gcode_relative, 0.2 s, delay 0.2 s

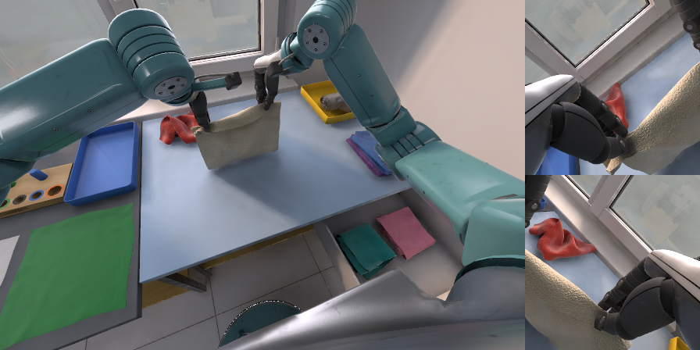R 606 -175 920, 6 11 -99, 97 21 8, 2, tips 15 34 125, 21 51 126, 4 51 126. L 587 -21 918, 7 -9 -99, -100 -1 -7, 1, tips 15 -35 125, 21 -52 126, 5 -50 126. Base. Head -20 54. Camera 203 -25 1203, 55 -20 -81, -34 -94 0

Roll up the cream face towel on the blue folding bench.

T1 G91 G1 X-30.7 Y12.1 Z9.2 A0.2 B0.0 C-2.4 S0.0
T2 G91 G1 X-25.7 Y14.7 Z8.7 A-0.2 B0.2 C-1.9 S0.0
